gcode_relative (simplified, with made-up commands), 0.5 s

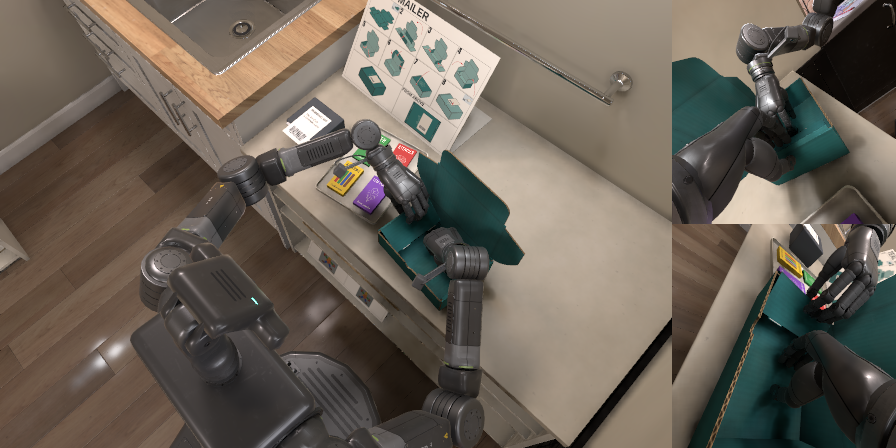R 540 -22 800, 12 -8 -99, 30 95 -4, 37, tips 15 21 125, 21 72 125, 4 73 126, -13 73 121, -28 75 109. L 548 101 853, -1 -31 -95, 4 95 -31, 20, tips 14 -29 124, 21 -62 125, 4 -65 124, -12 -69 122, -27 -63 109. Base. Camera 100 -290 1979, 24 39 -89, 74 -66 -9

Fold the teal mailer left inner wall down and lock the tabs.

T1 G91 G1 X0.1 Y-0.9 Z-0.1 A0.0 B0.0 C0.0 S43.7
T1 M100 (index) 0.0 0.2 -0.9
T2 G91 G1 X0.7 Y-2.4 Z-12.2 A8.8 B-0.6 C0.0 S22.3
T2 M100 (thumb) 0.9 4.3 1.0
M100 (base) 0.0 -0.1 -0.1
